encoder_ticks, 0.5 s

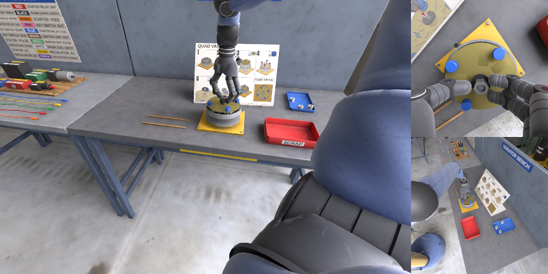R joints -10 130 0 113 -61 31 -50, 588 -607 114, 1 0 -100, -100 9 -1, 26, tips 0 -25 159, 15 24 160, -15 24 160. Torso joints 536. Base. Head -43 39. Camera 117 -66 483, 57 -53 -63, -68 -73 0
1938,3532,2050,3334,1349,2402,1482,26,0,-25,159,15,24,160,-15,24,160,536,0,0,2048,1560,2490

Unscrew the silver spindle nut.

1933,3483,2101,3327,1274,2378,2096,26,0,-25,159,15,24,160,-15,24,160,536,0,0,2048,1561,2490
